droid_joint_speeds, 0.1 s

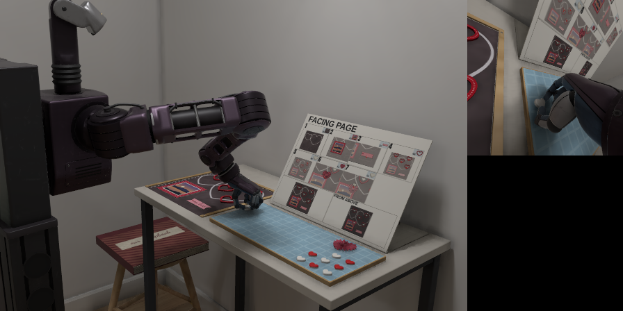R joints 102 34 -131 115 53 -81 137, 485 -178 16, 2 -1 -100, 70 -71 2, 7, tips 15 25 90, 16 52 92, 5 38 54, -8 36 48, -18 35 43. Torso joints 596. Base. Camera -481 -1122 564, 67 69 -27, 72 -69 1

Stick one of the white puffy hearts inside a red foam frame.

[0.04, -0.03, -0.06, 0.00, 0.02, 0.04, 0.03, 1.00, 0.000, 0.000, 0.000, 0.000, 0.000, 0.000, 0.000, 0.000, 0.000, 0.000, 0.000, 0.000, 0.000, 0.000, 0.000, -0.002, 0.000, 0.000, 0.00]
